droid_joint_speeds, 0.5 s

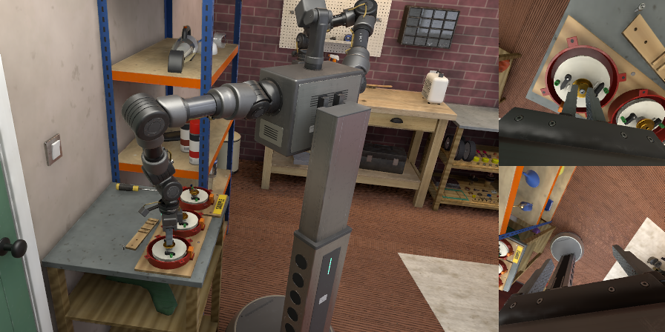R joints -29 137 39 127 -64 31 162, 411 -343 452, 0 0 -100, 0 -100 0, 110. L joints 32 97 -103 123 -21 -25 162, 126 536 79, 0 1 -100, 90 -43 0, 16. Torso joints 921. Base. Camera -910 1109 949, 67 -60 -44, -63 -77 7

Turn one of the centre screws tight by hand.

[0.00, 0.00, 0.00, 0.00, 0.00, 0.00, 0.00, 0.00, 0.00, 0.00, 0.00, 0.00, 0.00, -0.01, 0.01, 0.93, 0.000, 0.000, 0.000, 0.000]
